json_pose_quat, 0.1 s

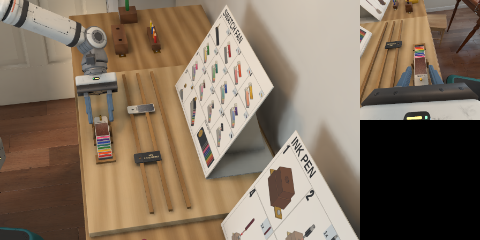R 540 39 63, 21 -72 -66, -96 -27 -1, 45. Camera 861 -1154 1003, -7 79 -61, 100 9 0
{"arm": {"position": [0.540, 0.039, 0.063], "rotation": [0.247, 0.725, -0.551, 0.332], "gripper": 0.045}}

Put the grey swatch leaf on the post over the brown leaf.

{"arm": {"position": [0.544, 0.046, 0.083], "rotation": [0.230, 0.748, -0.516, 0.347]}}
